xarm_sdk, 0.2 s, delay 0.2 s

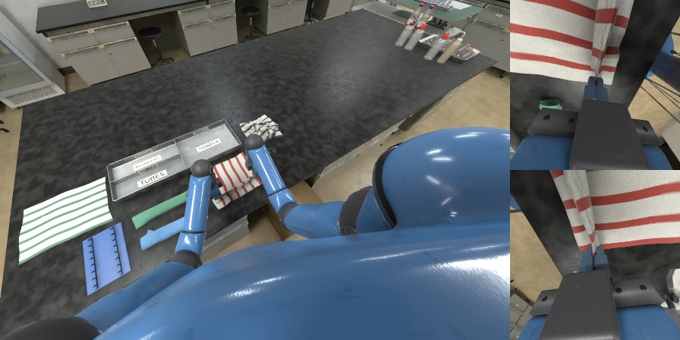R 491 -185 836, -9 -1 -100, 98 16 -9, 8. L 447 34 834, -8 -2 -100, -98 -16 8, 3. Base. Head -21 59. Camera 93 -25 1590, 48 -19 -86, -36 -93 0
right.set_servo_cartesian([490.7, -185.3, 836.0, -174.9, -0.2, 99.5])
right.set_gripper_position(70)
left.set_servo_cartesian([446.8, 34.5, 833.8, 175.1, -0.2, -81.0])
left.set_gripper_position(27)
base.move(0.0, 0.0, 0.0)
head.move(-21.3, 59.0)

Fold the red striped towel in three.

right.set_servo_cartesian([511.1, -182.5, 819.7, -168.4, -0.4, 99.5])
right.set_gripper_position(44)
left.set_servo_cartesian([465.1, 37.0, 818.6, 168.6, -0.2, -81.0])
left.set_gripper_position(46)
